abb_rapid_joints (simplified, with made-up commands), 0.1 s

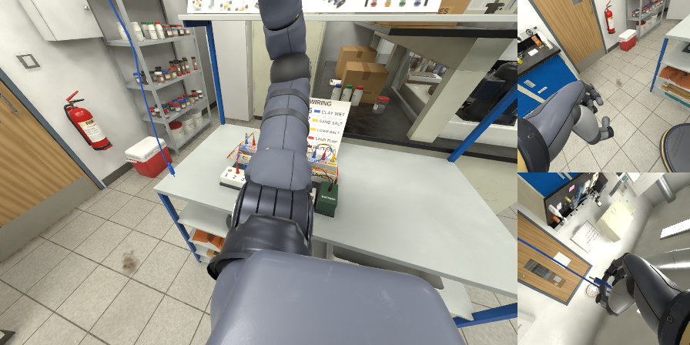R joints 3 108 72 97 97 -67 -70, 372 -416 757, 89 -45 8, 45 89 0, 0, tips 18 35 106, 19 55 108, 7 45 63, -10 43 56, -22 41 51. L joints 94 76 -83 102 114 -63 0, 501 297 244, -17 -30 -94, -86 51 0, 14, tips 17 -27 107, 17 -68 108, 6 -43 74, -10 -41 66, -21 -39 60. Torso joints 717. Base. Head -80 42. Camera 65 -82 575, 13 -73 -67, -99 -17 0
T_ROB_R: MoveAbsJ [3.3,108.1,72.0,97.5,97.3,-67.4,-69.5], v10, fine, tool0;
T_ROB_R: g_MoveTo 0.0;
T_ROB_R: Set_thumb [18.5,35.4,105.8];
T_ROB_R: Set_index [19.0,55.3,107.6];
T_ROB_R: Set_middle [6.5,44.7,62.8];
T_ROB_R: Set_ring [-10.5,42.8,55.6];
T_ROB_R: Set_little [-21.9,41.5,51.2];
T_ROB_L: MoveAbsJ [94.1,75.8,-83.4,102.4,113.6,-63.5,0.2], v10, fine, tool0;
T_ROB_L: g_MoveTo 13.9;
T_ROB_L: Set_thumb [17.4,-26.6,106.6];
T_ROB_L: Set_index [17.4,-67.7,107.9];
T_ROB_L: Set_middle [6.2,-43.4,74.0];
T_ROB_L: Set_ring [-10.1,-40.5,66.1];
T_ROB_L: Set_little [-21.5,-38.9,59.6];
Set_torso [716.6];
Set_base [0.0,0.0,0.0];
Set_head [-80.1,42.1];

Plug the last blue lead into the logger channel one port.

T_ROB_R: MoveAbsJ [3.8,108.1,72.2,97.6,97.4,-68.0,-69.5], v200, fine, tool0;
T_ROB_R: Set_thumb [20.5,51.6,97.7];
T_ROB_R: Set_index [22.7,38.0,94.3];
T_ROB_R: Set_middle [6.5,44.8,63.2];
T_ROB_R: Set_ring [-10.7,43.1,55.2];
T_ROB_R: Set_little [-21.4,41.3,51.6];
T_ROB_L: MoveAbsJ [94.2,76.4,-83.2,103.2,113.6,-63.5,0.5], v500, fine, tool0;
T_ROB_L: Set_thumb [17.5,-26.5,106.8];
T_ROB_L: Set_middle [6.2,-43.4,74.1];
T_ROB_L: Set_little [-20.6,-39.0,59.6];
Set_base [44.2,-1.4,-3.8];
